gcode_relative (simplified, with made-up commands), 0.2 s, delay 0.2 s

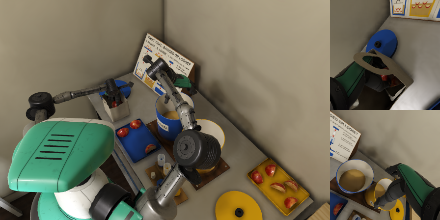R 542 -41 1175, -1 -1 -100, 93 -36 0, 96, tips 15 -12 123, 21 106 124, 4 106 125, -13 107 122, -28 104 102. L 561 381 839, -11 -14 -98, -58 -79 18, 31, tips 15 -22 124, 24 -67 126, 6 -68 125, -10 -43 56, -22 -42 51. Base. Camera -71 -400 1898, 54 37 -76, 57 -82 0

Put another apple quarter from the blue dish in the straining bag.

T2 G91 G1 X-0.3 Y-0.2 Z20.8 A0.0 B0.0 C0.0 S52.1
T2 M100 (thumb) -0.3 3.2 0.0
T2 M100 (index) -0.2 -3.1 -0.1
T2 M100 (middle) 0.0 -2.5 -0.1
T2 M100 (ring) 0.1 -0.3 1.1
T2 M100 (little) -0.4 0.2 1.6
